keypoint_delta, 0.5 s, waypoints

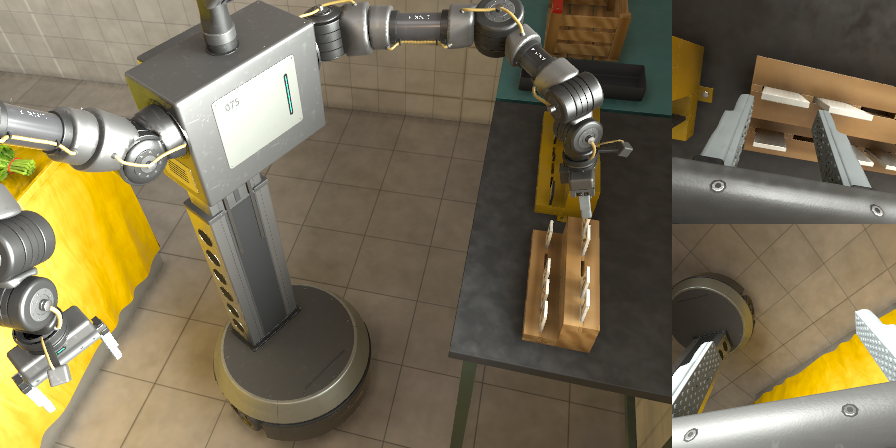R -471 808 443, 0 100 0, -69 0 -73, 110. L 482 982 917, 28 96 -9, -29 -1 -96, 49. Base. Camera 1154, -6 74 67, 100 8 0

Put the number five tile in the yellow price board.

R500500499 L509532494500500502500499502 B500500500
